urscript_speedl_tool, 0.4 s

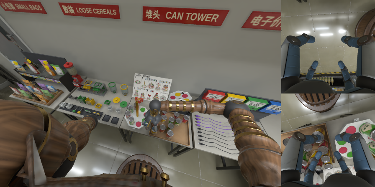R 96 798 333, 0 100 0, -29 0 96, 72, tips 0 -46 179, 45 0 179, 0 45 178, -46 0 179. L -748 907 143, 0 100 0, 89 0 45, 120, tips 0 70 179, 69 0 179, 0 -69 179, -69 0 179. Base. Camera 933, 0 76 65, 100 0 0

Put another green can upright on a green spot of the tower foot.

speedl(in_tool([-0.219, -0.070, 0.019, -0.01, 0.00, -0.47]), a=5) # right
rq_move(161) # right
set_thumb([0.000, 0.000, 0.000]) # right
set_index([0.000, 0.000, 0.000]) # right
set_middle([0.000, 0.000, 0.000]) # right
set_ring([0.000, 0.000, 0.000]) # right
speedl(in_tool([0.000, 0.000, 0.000, 0.00, 0.00, 0.00]), a=5) # left
rq_move(98) # left
set_thumb([0.000, 0.000, 0.000]) # left
set_index([0.000, 0.000, 0.000]) # left
set_middle([0.000, 0.000, 0.000]) # left
set_ring([0.000, 0.000, 0.000]) # left
set_base([0.000, 0.000, 0.000])
